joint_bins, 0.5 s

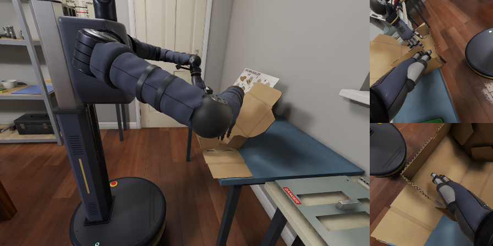R joints 69 37 -83 96 75 -78 -31, 493 -159 785, 1 -49 -87, 3 87 -49, 30, tips 56 104 74, 27 143 97, 4 154 102, -18 145 97, -40 123 85. L joints 72 63 -80 114 99 -64 -39, 435 204 866, -1 12 -99, -10 99 12, 28, tips 55 -104 74, 27 -144 96, 4 -150 105, -18 -145 97, -40 -123 85. Torso joints 633. Base. Camera 209 -732 1182, 17 88 -44, 98 -16 6

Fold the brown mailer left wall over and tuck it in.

128 128 128 128 128 128 128 73 128 128 128 128 128 128 128 128 128 128 128 128 128 128 128 129 126 128 128 127 127 128 81 133 131 129 128 130 130 128 129 128 128 129 129 128 128 128 128 128 128 128
